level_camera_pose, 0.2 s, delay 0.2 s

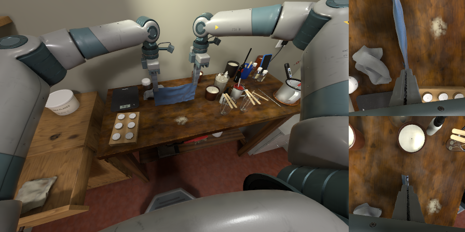R 115 385 561, 0 100 0, 25 0 -97, 2. L -99 385 506, -1 100 0, 25 0 -97, 2. Base. Head -14 50. Camera 677, 0 77 63, 100 0 0
R529596390500600500525500403002 L475596376499600500525500403002 B500500500 E500500

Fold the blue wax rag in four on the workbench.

R530602387500600500525500403000 L476602373499600500525500403000
